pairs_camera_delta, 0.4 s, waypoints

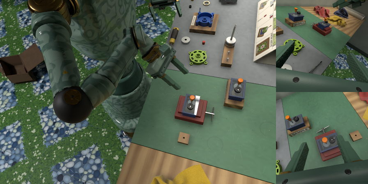R 148 -47 708, 75 59 31, -47 79 -38, 60. L 136 -351 942, 22 92 -32, -98 21 -7, 110. Base. Camera 798, -16 -51 -84

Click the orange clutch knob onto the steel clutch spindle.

done
